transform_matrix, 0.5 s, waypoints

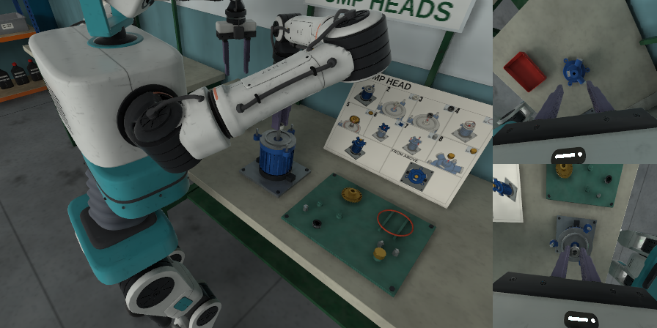R 440 -97 183, 0 0 -100, -100 -9 0, 25. L 530 233 216, 0 0 -100, 93 -36 0, 60. Base. Camera -101 -614 625, 49 61 -63, 78 -62 1
right matrix: 0.090 -0.996 0.001 0.440 -0.996 -0.090 0.002 -0.097 -0.002 -0.001 -1.000 0.183; gripper: 0.025
left matrix: 0.365 0.931 0.002 0.530 0.931 -0.365 0.001 0.233 0.002 0.002 -1.000 0.216; gripper: 0.060
base: 0.000 0.000 0.000

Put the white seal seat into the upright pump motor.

right matrix: -0.291 -0.957 0.000 0.440 -0.957 0.291 0.003 -0.097 -0.003 0.001 -1.000 0.179; gripper: 0.000
